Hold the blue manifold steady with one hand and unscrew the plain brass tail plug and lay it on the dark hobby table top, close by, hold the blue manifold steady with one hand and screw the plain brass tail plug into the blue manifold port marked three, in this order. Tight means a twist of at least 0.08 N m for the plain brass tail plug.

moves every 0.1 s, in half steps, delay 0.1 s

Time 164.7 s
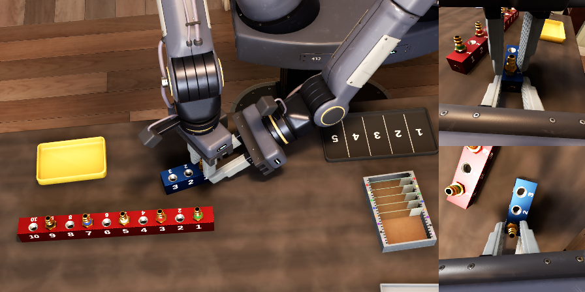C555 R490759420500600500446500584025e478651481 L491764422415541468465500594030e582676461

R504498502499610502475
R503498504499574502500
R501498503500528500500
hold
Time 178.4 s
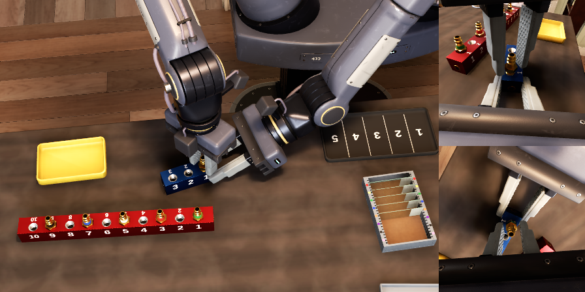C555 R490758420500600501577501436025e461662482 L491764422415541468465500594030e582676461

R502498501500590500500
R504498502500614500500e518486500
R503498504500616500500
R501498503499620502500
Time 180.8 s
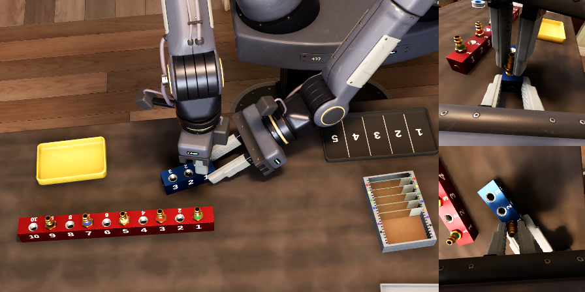C555 R490758421500600500517500599016e482649481 L491764422415541468465500594030e582676461

hold
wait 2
R502498501498454499500
R502498501498408499500
R502498501498384499500
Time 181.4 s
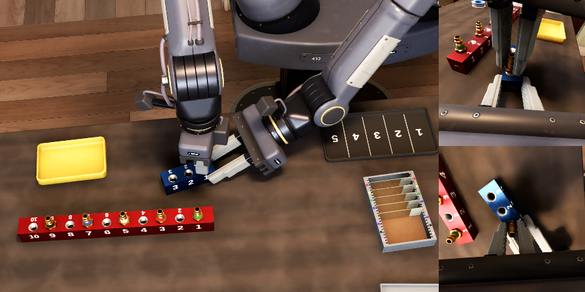C555 R490758420500600500507500600016e481650481 L491764422415541468465500594030e582676461

R502498501500380500500
R502498501500380500500e472512502
R502498501500380500500
R501498503498384499500
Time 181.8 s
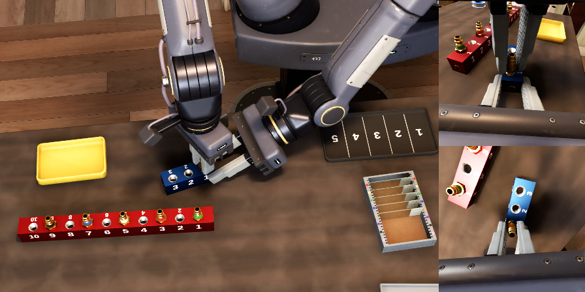C555 R490758420500600500430500572016e477651481 L491764422415541468465500594030e582676461

R501498503498382499500
R502498501500382500500
R502498501500382500500
R502498501500380500500
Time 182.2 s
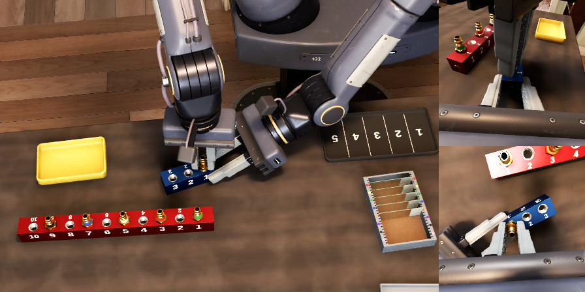C555 R490758420500600500400500497016e473653482 L491764422415541468465500594030e582676461

R502498501501380498500
R502498501501380498500e472518498
R502498501500382500500
R501498503498380499500
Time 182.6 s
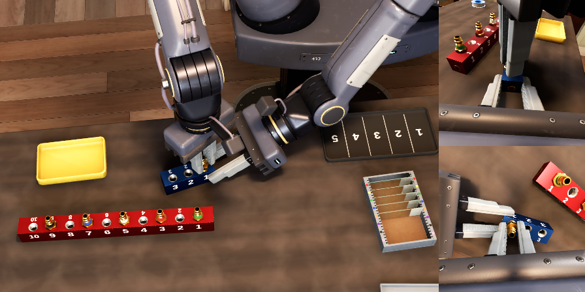C555 R490758420500600500435501424016e469655482 L491764422415541468465500594030e582676461

R501498503500382500500
R501498503500382500500
R502498501500382500500
R502498501500380500500e472522498
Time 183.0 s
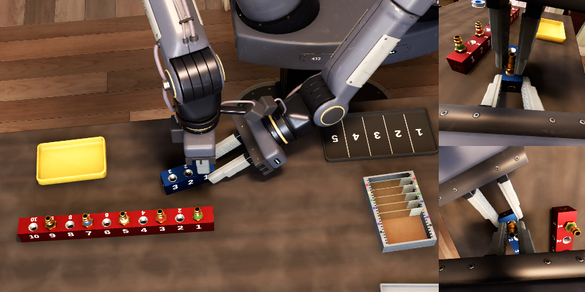C555 R490758421500600500513500401016e465658482 L491764422415541468465500594030e582676461

R502498501500388500510
R500498500500426500509
hold
hold
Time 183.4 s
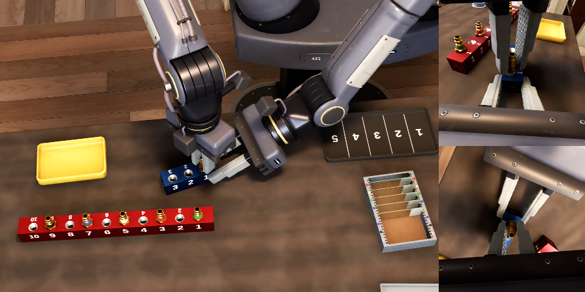C555 R490758421500600501576501435016e460662482 L491764422415541468465500594030e582676461

R503498504500508500500
R503498504500546500500
R503498504500590500500
R501498503500614500500
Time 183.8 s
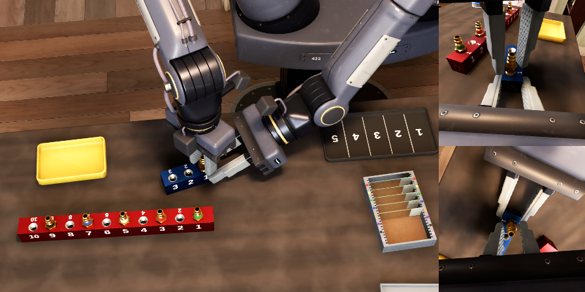C555 R490758420500600501569501428025e461661482 L491764422415541468465500594030e582676461

R501498503500620500500
R502498501500618500500
R502498501499620502500e518490500
R502498501499618502500
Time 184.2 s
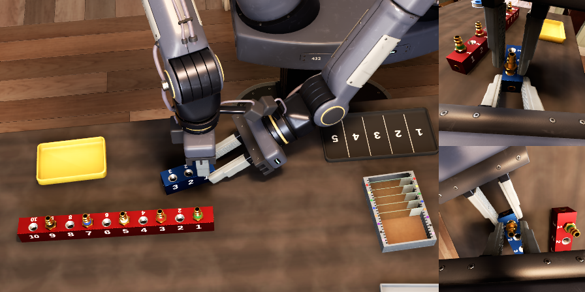C555 R490758420501600501494501400025e466657482 L491764422415541468465500594030e582676461

R501498503500620500500
R501496503500618500500
R501498503500620500500
R504498502500620500500
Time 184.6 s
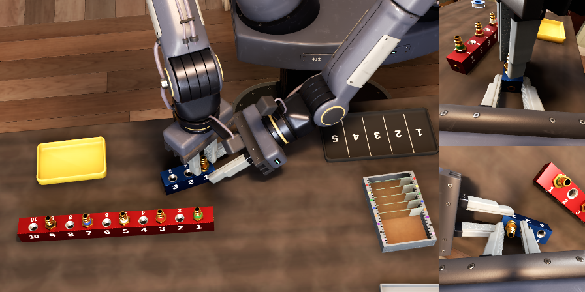C555 R490757420501600500422500437025e470655482 L491764422415541468465500594030e582676461

R501498503500618500500
R502498501499616502500
R501498503500618500500e513494495
R502498501500620500500
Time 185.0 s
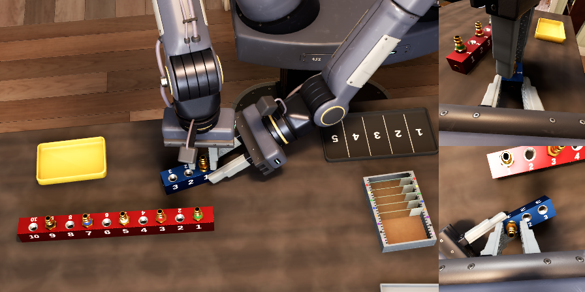C555 R490758420500600499401500515025e474652482 L491764422415541468465500594030e582676461

R501498503500620500500
R502498501500618500500
R501498503500618500500
R501498503500620500500
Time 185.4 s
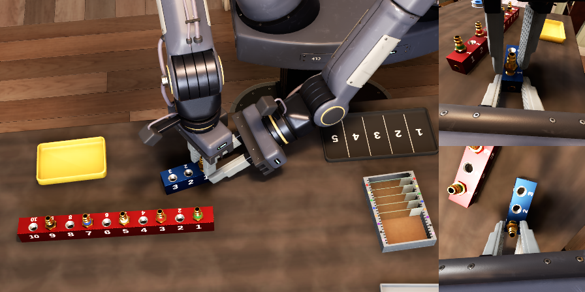C555 R490758420500600500446500584025e478651481 L491764422415541468465500594030e582676461

R503498504499612502475
R502498501499572502500
R502498501500530500500
hold
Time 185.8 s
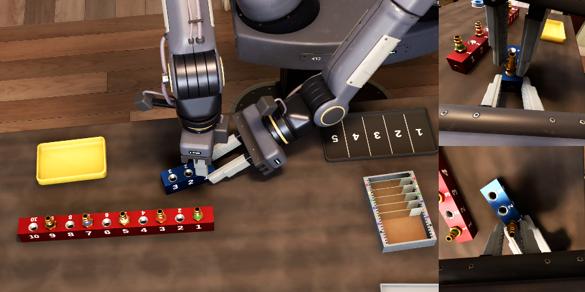C555 R490758421499600500511500599025e482649481 L491764422415541468465500594030e582676461

hold
hold
hold
R502498501500456500500
R502498501500410500500e478510500
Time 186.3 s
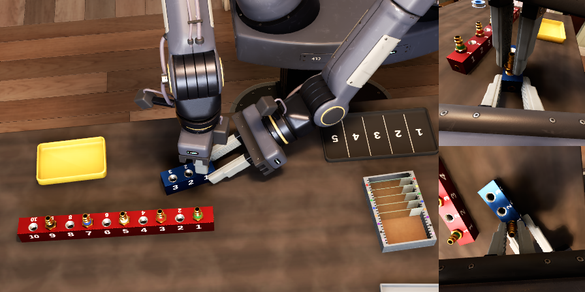C555 R490757420500600500517500599016e482649481 L491764422415541468465500594030e582676461

R502498501500386500500
R502498501500388500500
R502498501500388500500
R501498503500386500500
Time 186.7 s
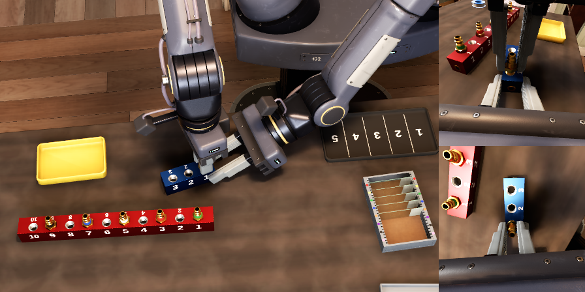C555 R490757420500600500450500586016e478651481 L491764422415541468465500594030e582676461

R501498503500386500500
R501498503500384500500
R502498501500386500500
R502498501500388500500e474514499
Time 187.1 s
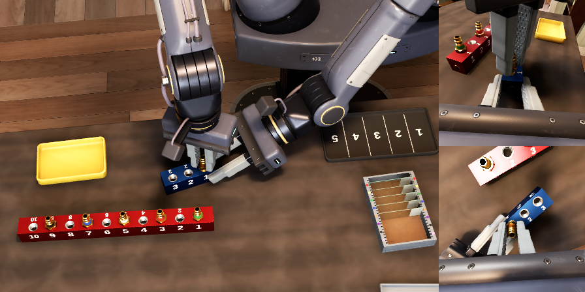C555 R490757420500600500403500523016e475652482 L491764422415541468465500594030e582676461

R502498501500386500500
R501498503500386500500
R501498503500388500500
R501498503500386500500
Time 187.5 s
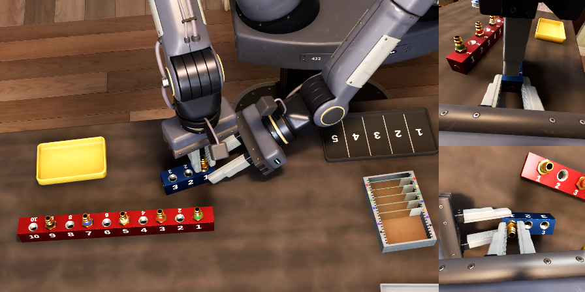C555 R490757420500600500416500446016e470654482 L491764422415541468465500594030e582676461

R502498501500384500500
R502498501500386500500
R502498501500388500500e476520500
R501498503500388500500
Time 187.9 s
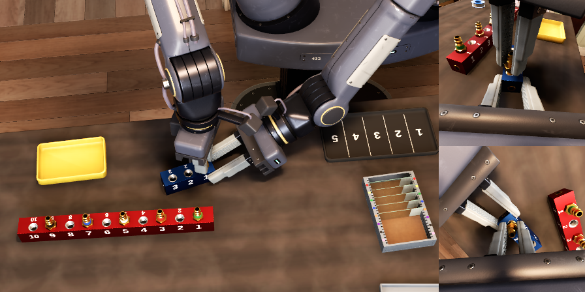C555 R490757420500600500481500402016e466657482 L491764422415541468465500594030e582676461

R501498503500386500500
R502498501500386500500
R500498500500386500500
R500498500500394500500
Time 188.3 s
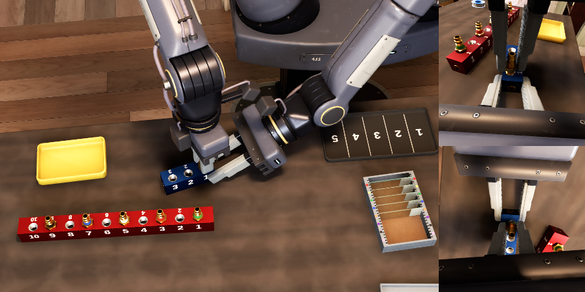C555 R490757421500600500558500418016e462660483 L491764422415541468465500594030e582676461

R500494500500432500500
R502492501500472500500
R502492501
hold
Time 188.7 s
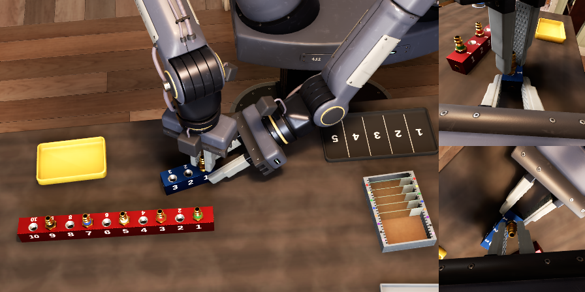C555 R490757420500600501590500456016e460662483 L491764422415541468465500594030e582676461

hold
hold
R500488504e496500505
R497478507
R486478520
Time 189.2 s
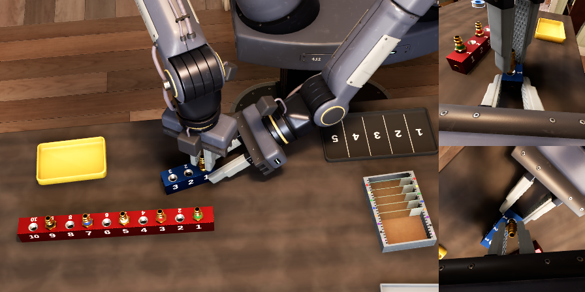C555 R490756420500600501590500456016e460662483 L491764422415541468465500594030e582676461

R473486534
R460494547
R456500550
R462514546
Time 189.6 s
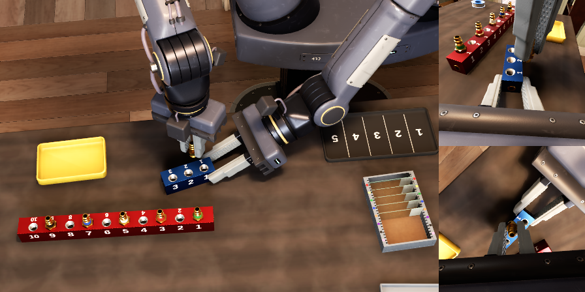C555 R485753426500600500590500456016e460658491 L491764422415541468465500594030e582676461

R469528536
R483536521
R496538509
R501532503
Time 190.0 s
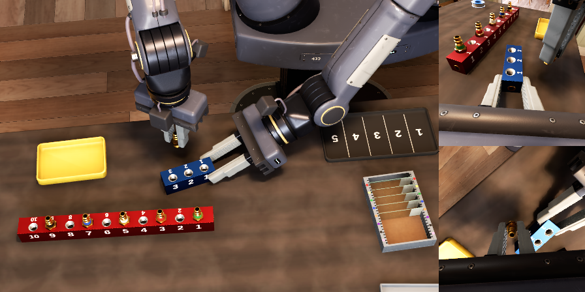C555 R478757433500600501590500456016e459656496 L491764422415541468465500594030e582676461

R502524501
R501516503
R504510502
hold
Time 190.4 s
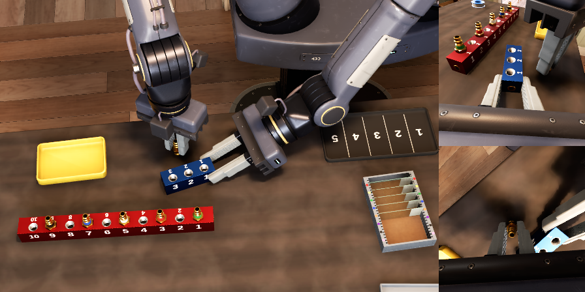C555 R478764433500600501590500456016e457659493 L491764422415541468465500594030e582676461

R502500501
hold
hold
R501498503500500500518
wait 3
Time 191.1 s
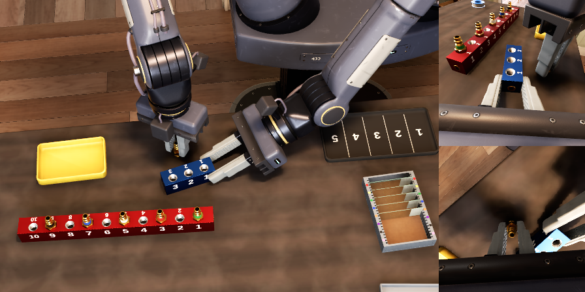C555 R478765433500600501590500456016e457660493 L491764422415541468465500594030e582676461

hold
hold
R501496503
R501482503
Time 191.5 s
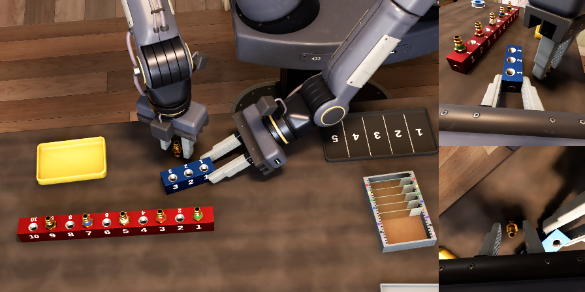C555 R478765433500600501590500456034e457660493 L491764422415541468465500594030e582676461

R502466501
R502454501
R502452501
R501456503
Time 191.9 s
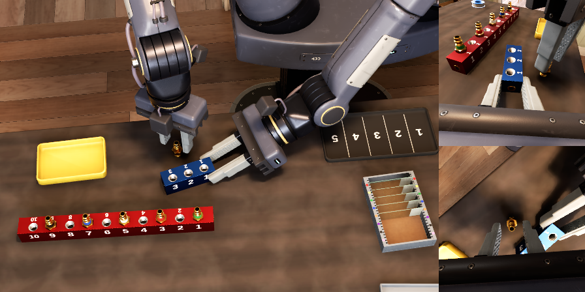C555 R478759433500600501590500456034e459657495 L491764422415541468465500594030e582676461

R501464503
R501480503
hold
R502498501
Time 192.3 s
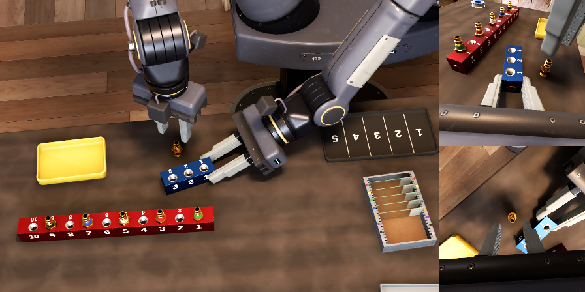C555 R478752433500600501590500456034e462654499 L491764422415541468465500594030e582676461

hold
R502500501500500500495
R502516501
R502534501e479522483
R502544501
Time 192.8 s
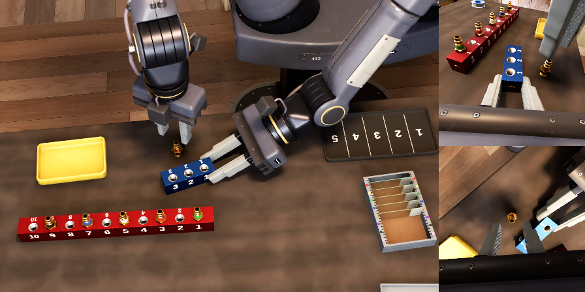C555 R478754433500600501590500456034e461654498 L491764422415541468465500594030e582676461

R502542501
R502534501
R501526503
R501516503
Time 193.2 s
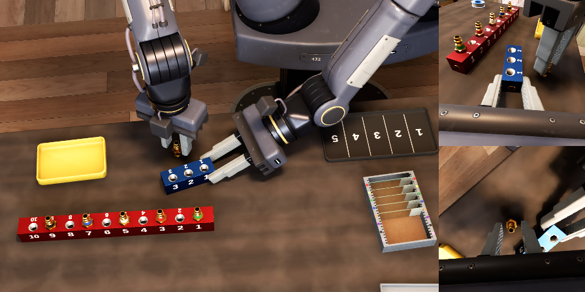C555 R478763433500600501590500456029e457659494 L491764422415541468465500594030e582676461

R501510503499500502471
R502502501
hold
hold
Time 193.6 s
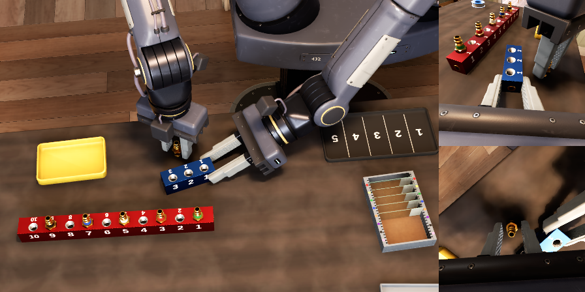C555 R478765433500600501590501456029e456660492 L491764422415541468465500594030e582676461

hold
hold
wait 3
R501484503
R502468501
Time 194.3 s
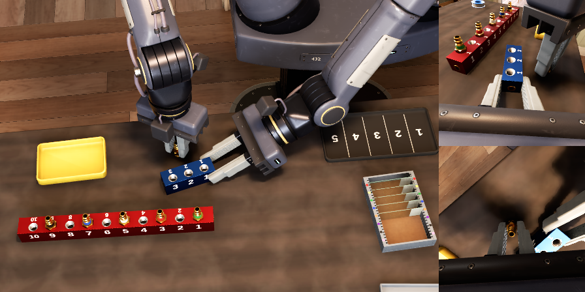C555 R478765433500600501590501456016e456660492 L491764422415541468465500594030e582676461

R503450499
R501442494
R500454471
R498476448
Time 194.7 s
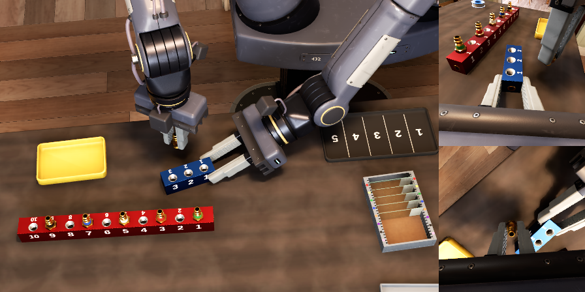C555 R478756432499600500590501456016e459656496 L491764422415541468465500594030e582676461

R497492437
R497498441
R499500455
R500504467
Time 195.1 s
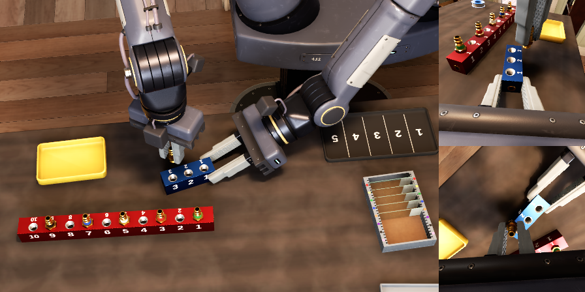C555 R477753421500600501590501456016e457661488 L491764422415541468465500594030e582676461

R500508482
R501510494
R502506501498500499500
hold
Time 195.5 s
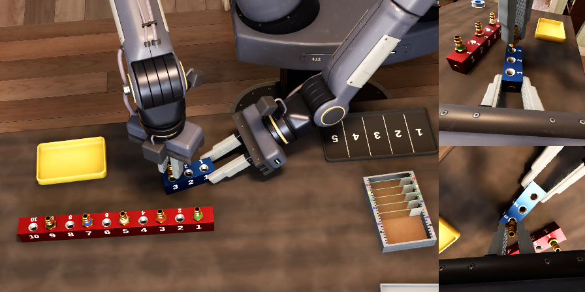C555 R477755416500600501590501456016e457664484 L491764422415541468465500594030e582676461

hold
hold
R502504501
R503508499
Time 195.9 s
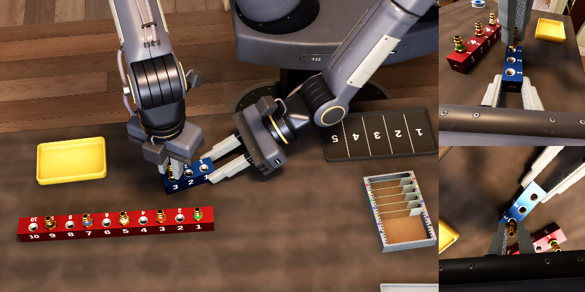C555 R477755416500600500590500456016e457664484 L491764422415541468465500594030e582676461

R503510499
R502506501
R501504503
R501502503500506500500
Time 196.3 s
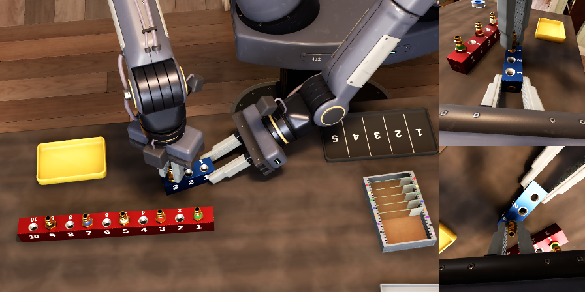C555 R477757415500600500590500456016e456665483 L491764422415541468465500594030e582676461

R501502503500544500500e502500496
R501502503500586500500
R501502503500610500500
R504502502500614500500
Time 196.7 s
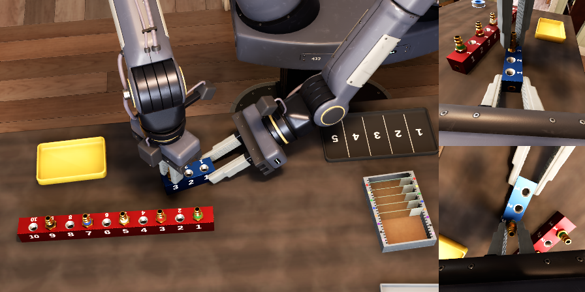C555 R477757416501600500566500425016e457664483 L491764422415541468465500594030e582676461

R504502502500614500500
R504502502500616500500
R504502502500614500500e516490494
R504502502500618500500
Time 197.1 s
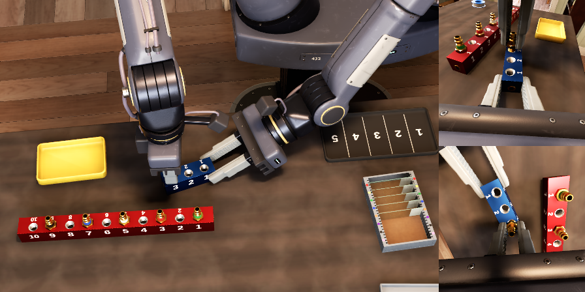C555 R477757416501600500493500400016e462660482 L491764422415541468465500594030e582676461

R502502501500618500500
R502502501500616500500
R502502501500614500500
R503502499500614500500
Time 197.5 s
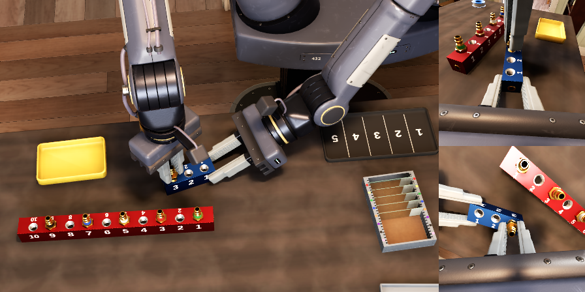C555 R477757416501600500423500436016e466658482 L491764422415541468465500593030e582676461

R503502499500616500500e515494492
R503502499500616500500
R500502500500616500500
R500502500500618500500
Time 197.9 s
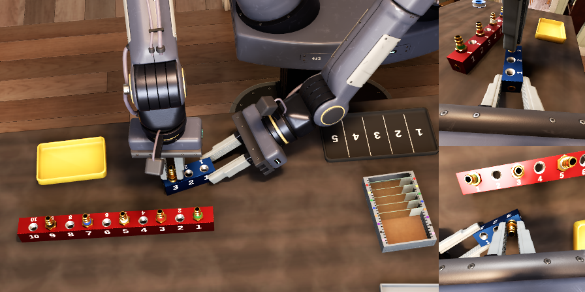C555 R477758416500600500401500511016e469656481 L491764422415541468464500593030e582676461

R500502500500616500500
R500502500499616502500
R500502500499618502500
R500502500499618502500e515496492
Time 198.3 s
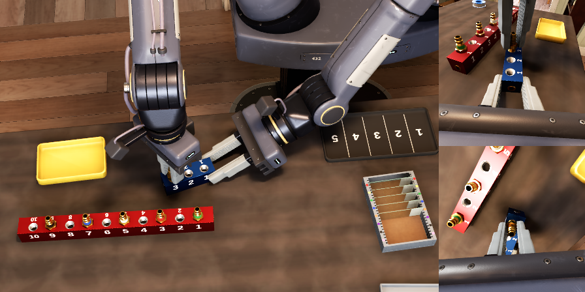C555 R477758416500600500431500573016e474654480 L491764422415541468464500593030e581676461

R499502502500616500500
R499502502500610500510
R499502502499570502509
R499502502499528502500
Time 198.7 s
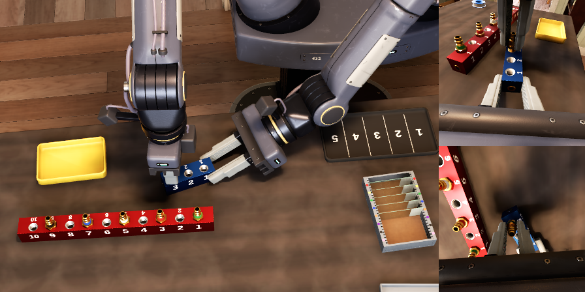C555 R477758415500600500512500599016e477652479 L491764422415541468464500593030e581676461

R499502502500506500500
R501498503500494500500
R502496501500454500500
R502498501500412500500
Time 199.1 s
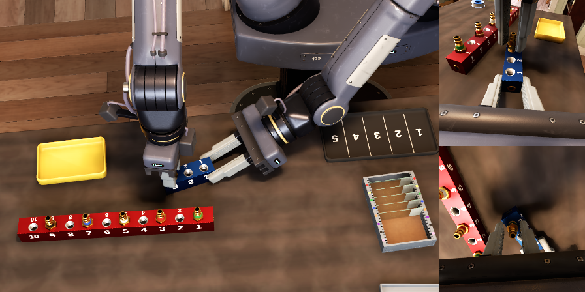C555 R477758416500600500513500599025e478652478 L491764422415541468465500594030e582676461

R501498503500386500500
R501498503500382500500
R503498504500380500500
R502498501500380500500
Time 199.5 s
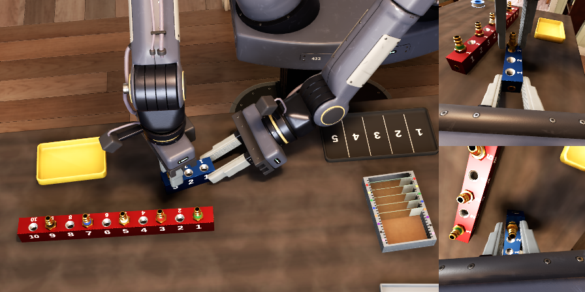C555 R477758415500600500439500580025e475653479 L491764422415541468465500594030e582676461

R504498502500380500500e473514505
R502498501500380500500
R501498503500380500500
R501498503500380500500
